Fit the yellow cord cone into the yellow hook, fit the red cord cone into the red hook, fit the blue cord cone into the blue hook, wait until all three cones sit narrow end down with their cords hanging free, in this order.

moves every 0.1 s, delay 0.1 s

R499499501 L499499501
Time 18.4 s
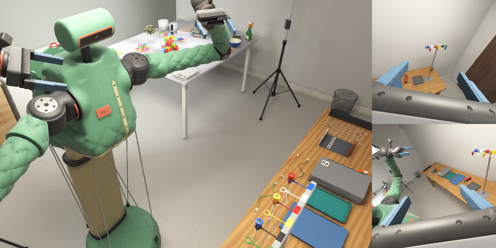C536 R417587428584539538534518407110e338668345 L532592516530531410405500469110e550663648

L499500498
L500501493501499501500
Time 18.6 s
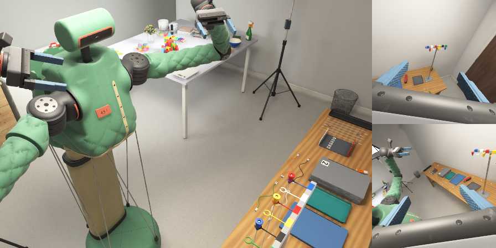C536 R417587428584539538534518407110e338668345 L532592516530531410405500469110e550663648

L501504483502497501500
L502508471503495502500
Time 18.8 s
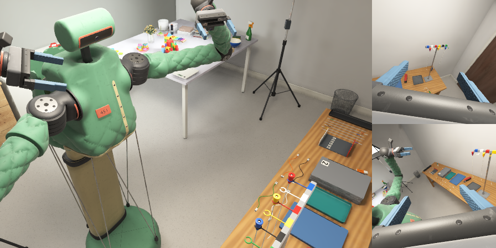C536 R417587429584539538534518407110e338668345 L532593514530532410405500468110e551663646

R498499500 L502511461504494503500
L503512454505494503500
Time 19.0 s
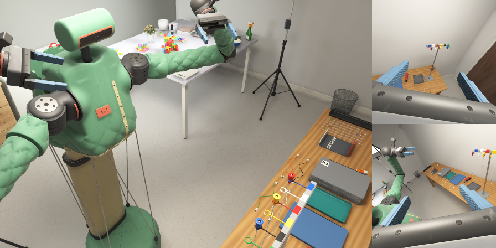C536 R417587429584539538534518407110e338668345 L533595507533535412407499464110e555661638

L503513451505494503500
L503513451504494502500
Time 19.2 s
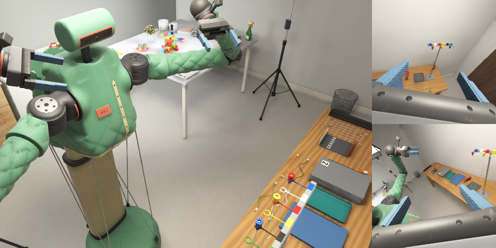C536 R417587428584539538534518408110e338668345 L534598496536539415408498460110e561660626

L502513453504494502500
L503513454504494503500
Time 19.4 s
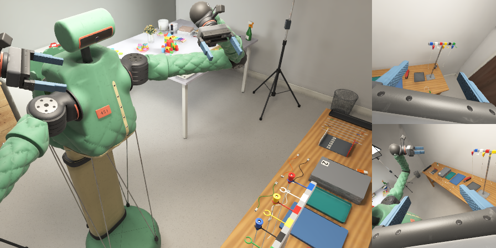C536 R417587428584539538534518408110e338668345 L535601485539543418410498456110e565658614

L504514453504494503500
R500499503 L505515453504494503500
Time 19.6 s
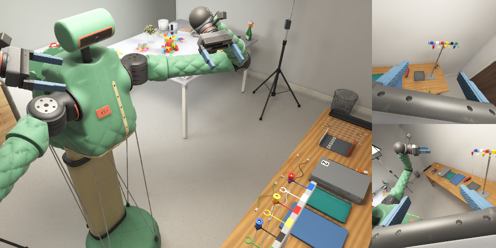C536 R416587428584539538533518407110e338668345 L536604474541546422412497452110e568656602

L505515452504494503500
L506514452503494503500
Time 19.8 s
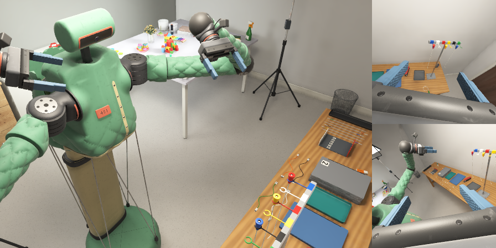C536 R416587428584539538534518407110e338668345 L537608464544550425415497448110e570655590

L506514454503494502500
L505515454504494502500
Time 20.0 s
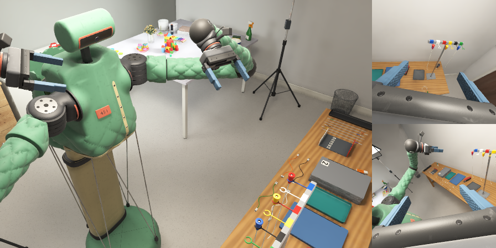C536 R416587428584539538534518408110e338668345 L539611453546553428417496444110e571655579

L505515454504494503500
L506515454504494503485
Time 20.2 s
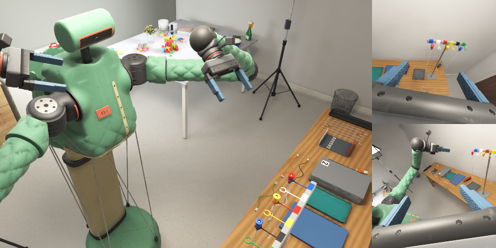C536 R416587428584539538534518408110e338667345 L540615442548556432420497441110e571654569

L507516454504494503500
L507516453504494503470
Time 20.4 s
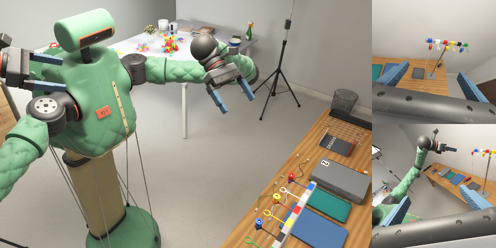C536 R416587428584539538534518408110e338667345 L541618432550559436423497437110e570653559

L507517454504494503500
L508517455504494502485
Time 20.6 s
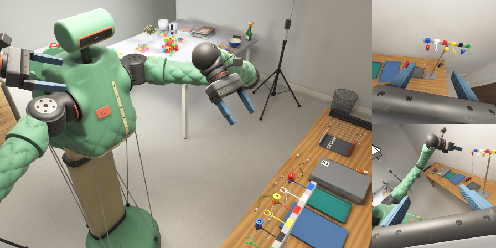C536 R416587428584539538534518408110e338667345 L543622421551563441426497433080e568653550

L509518456503494502500
L509518457503495503485
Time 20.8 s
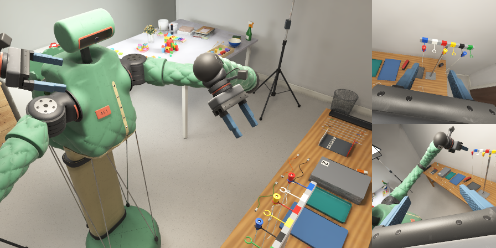C536 R416587428584539538534518408110e338667345 L545626411553565445429499430066e566653541

L511519458503495503500
L513521459504494503486
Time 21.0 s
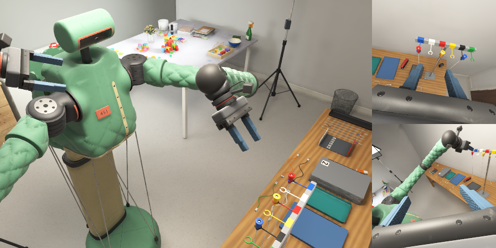C536 R416587428584539538534518408110e338667345 L547631401553568449431499427051e564653533

L513522462503495502500
L513520468502497501500
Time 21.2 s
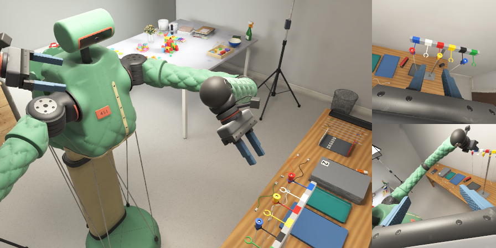C536 R416587428584539538534518407110e338667345 L550636392554571454435500424037e561653525

L513518477
L512515485
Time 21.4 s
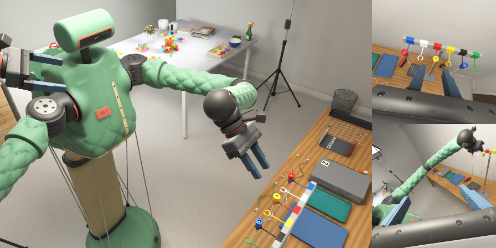C536 R416587428584539538534518408110e338667345 L553641385554572456437501423037e559654519

L509510491
L506506496
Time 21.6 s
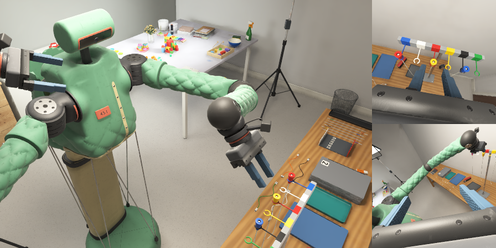C536 R416587428584539538534518408110e338666345 L555644381554572456436501423037e558655517

L503503499
hold
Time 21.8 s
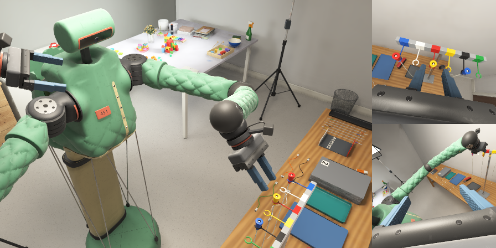C536 R416587428584539538534518407110e338666345 L556645380554572456436501423037e558656517

hold
hold
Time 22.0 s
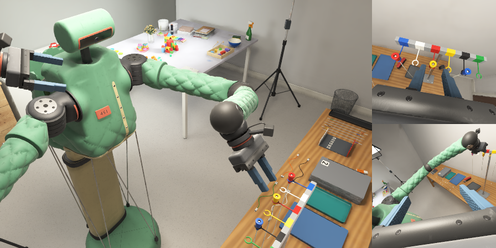C536 R416587428584539538534518408110e338667345 L556646380554572456436501423037e558656517

hold
hold
hold
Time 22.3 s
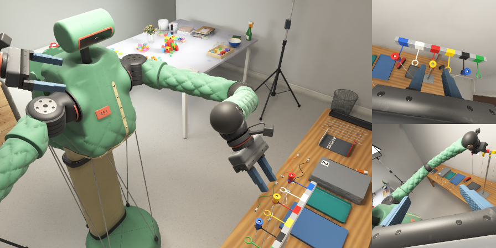C536 R416587428584539538534518408110e338667345 L556646380554571456436501423037e558656517

L500497504
L500496505
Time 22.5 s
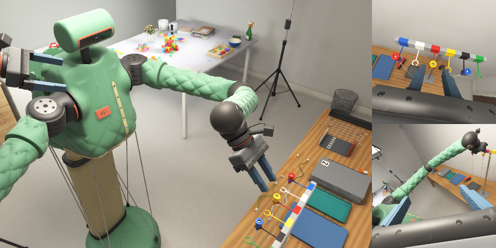C536 R416587428584539538534518408110e338667345 L556646380554572456436500423037e558656517

hold
hold
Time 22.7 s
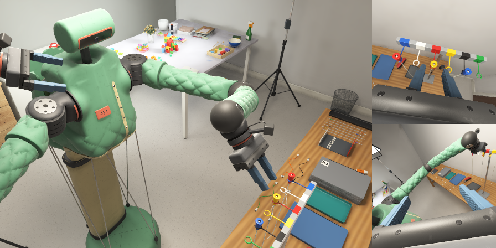C536 R416587428584539538534518408110e338667345 L556645381554571456436500423037e558656517

hold
L500501501
L502504499
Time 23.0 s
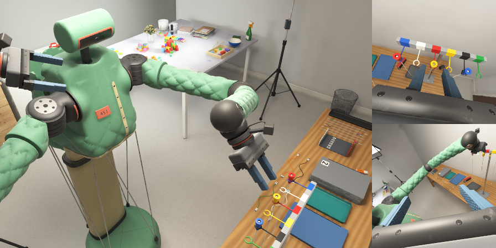C536 R416587428584539538534518408110e338667345 L556645381554571456436500423037e558656517

L506508497
L509510495
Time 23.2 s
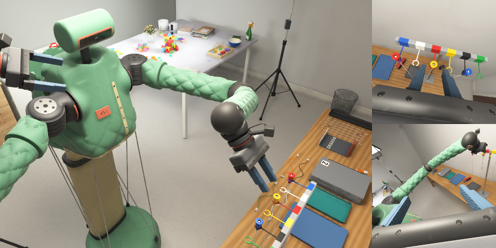C536 R416587428584539538534518408110e338667345 L557647380554571456436500423037e558656517

L510512494
L509511494
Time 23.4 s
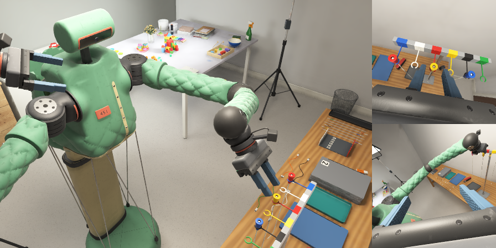C536 R416587428584539538534518408110e338667345 L559649378554572456436501423037e558658517

L507509495
L506506497
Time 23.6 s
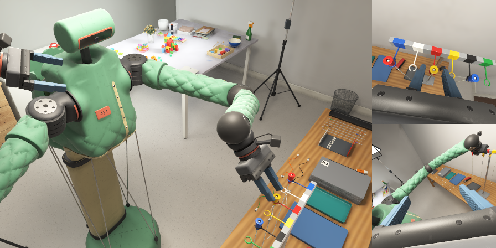C536 R416587428584539538534518408110e338667345 L561652377554572456436501423037e557659516

L504504499
L502502500
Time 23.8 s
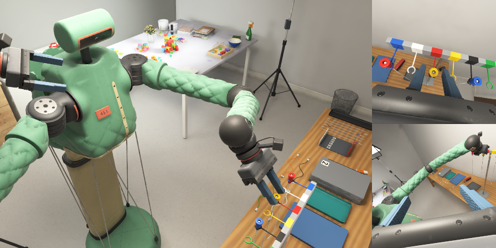C536 R416587428584539538534518408110e338667345 L562654376554572456436501423037e557660516

hold
hold
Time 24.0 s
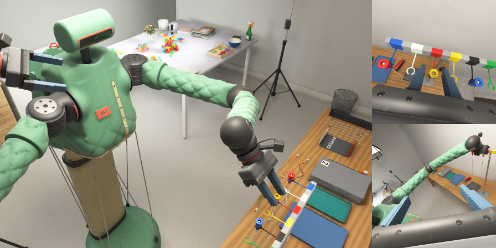C536 R416587428584539538534518408110e338666345 L563654375554572456436500423037e557660516

L500498502500500500476
hold
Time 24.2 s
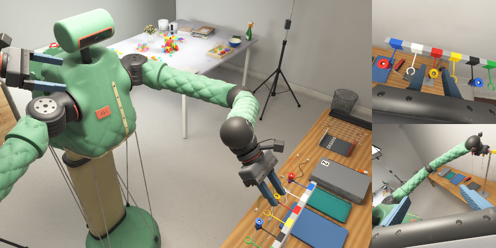C536 R416587428584539538534518408110e338666345 L563654375554572456436501423037e557660516

hold
hold
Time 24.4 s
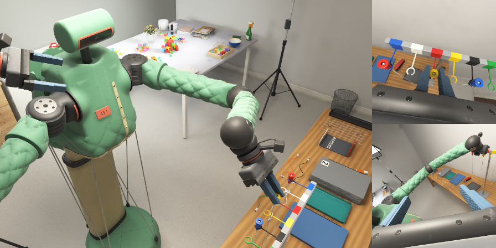C536 R416587428584539538534518408110e338667345 L563654375554572456436501423018e557660516

hold
L499499502500499500493
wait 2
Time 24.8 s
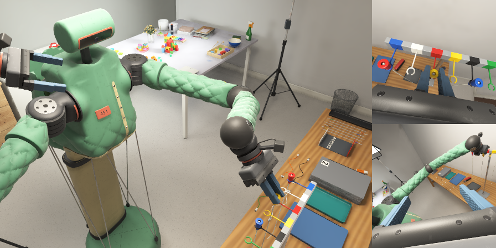C536 R416587428584539538534518408110e338667345 L563654375554572456437501423018e557660516

L499495502
L499492502
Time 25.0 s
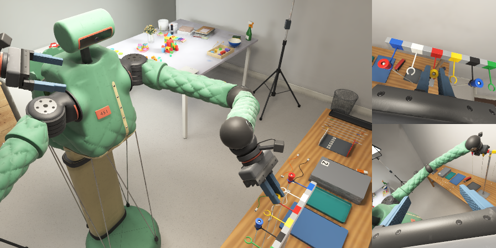C536 R416587428584539538534518408110e338667345 L563654375555572456437501422018e557660516

L499487502
L498486503
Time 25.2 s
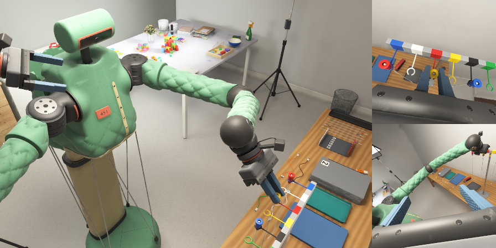C536 R416587428584539538534518408110e338667345 L563653375554572456437501422018e557659515

L497488505
L495492507
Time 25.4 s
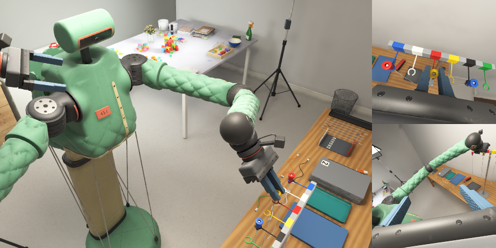C536 R416587428584539538534518408110e338667345 L562650375554572456437501422018e557658515

L492495508
L489497509
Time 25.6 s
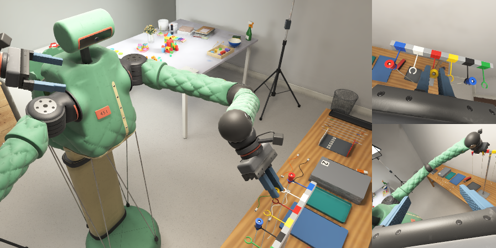C536 R416587428584539538534518408110e338666345 L561649377555572456437501422018e557657515

L489498506
L489498501
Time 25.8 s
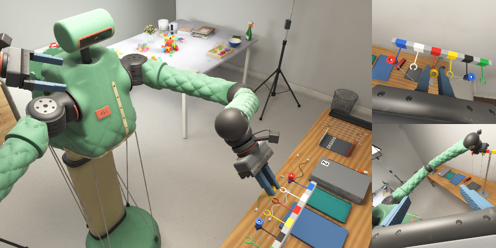C536 R416587428584539538534518408110e338666345 L559649378555572456437501422018e557657516

L486498494
L485498488
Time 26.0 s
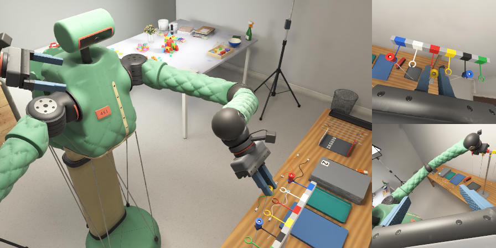C536 R416587428584539538534518408110e338667345 L557649377554572456437501422018e557657515

L486498484
L489499485
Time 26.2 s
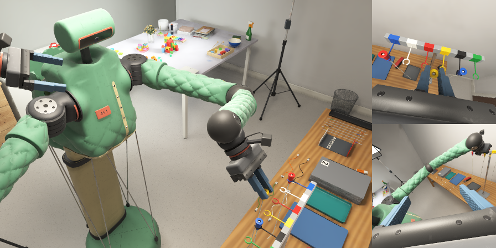C536 R416587428584539538534518408110e338667345 L553649374554572456437501422018e555657512

L493499489
L498498494499501500500
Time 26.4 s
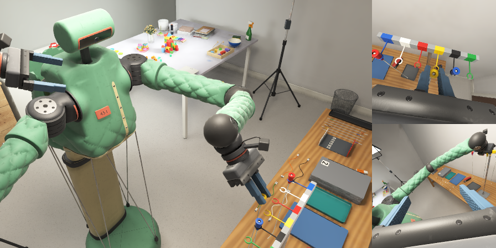C536 R416587428584539538534518408110e338667345 L551649370554572457437501422018e553656509

L500498498
hold
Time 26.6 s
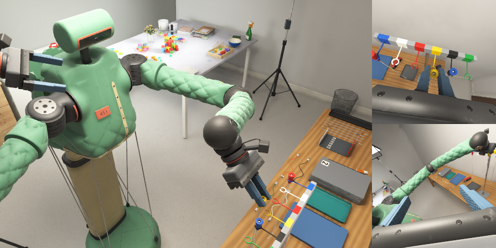C536 R416587428584539538534518408110e338666345 L551649369554572456436500423018e553656507

hold
hold
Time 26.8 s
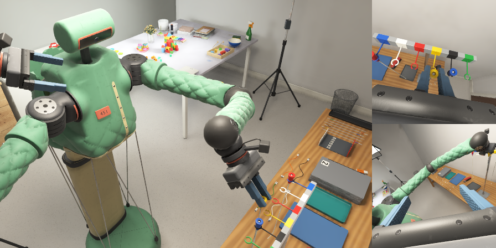C536 R416587428584539538534518408110e338666345 L551649369554571456436500423018e553656507

hold
hold
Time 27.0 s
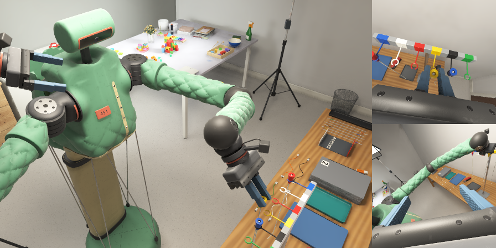C536 R416587428584539538534518408110e338666345 L551649369554571456436500423018e552656507

L499498501
hold
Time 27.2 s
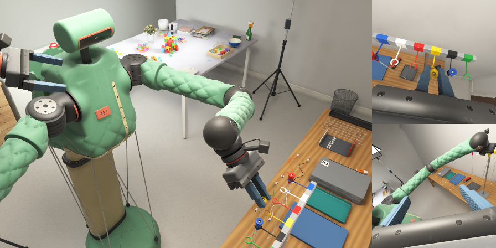C536 R416587428584539538534518408110e338666345 L551649368554571456436500423018e552656507

L499498502
hold
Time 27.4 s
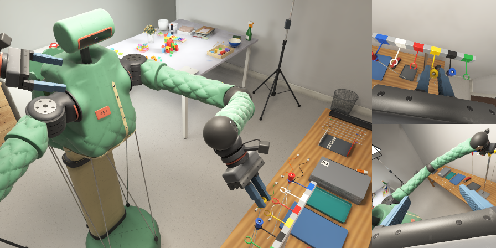C536 R416587428584539538534518408110e338666345 L551649368554571456436500423018e552656507

hold
hold
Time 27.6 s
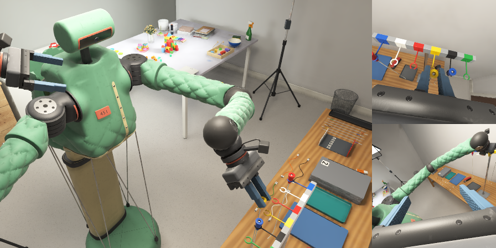C536 R416587428584539538534518408110e338666345 L551649368554571456436500423018e552656507

L503498501
L506498499
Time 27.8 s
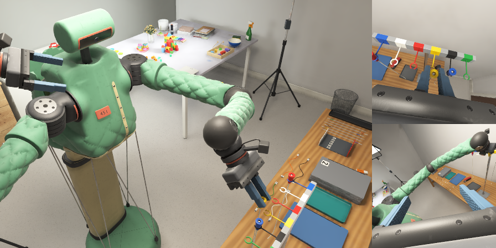C536 R416587428584539538534518408110e338666345 L551649368554571456436500423018e552656507

L507498498
L507499497
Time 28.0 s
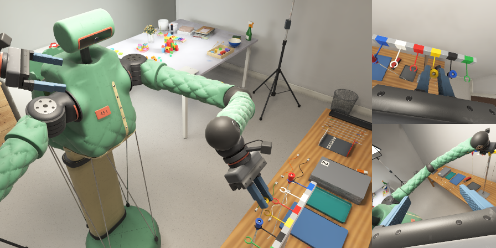C536 R416587428584539538534518408110e338666345 L553649367554572456436500423018e552656507

L506500497
L503501498
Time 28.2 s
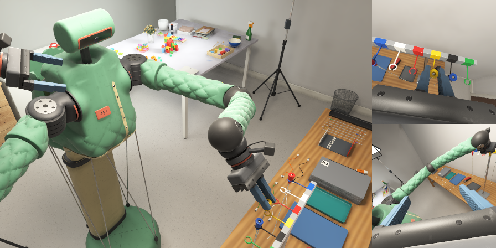C536 R416587428584539538534518408110e338666345 L554649366554572456436500423018e552655506

L501505500
L501508502
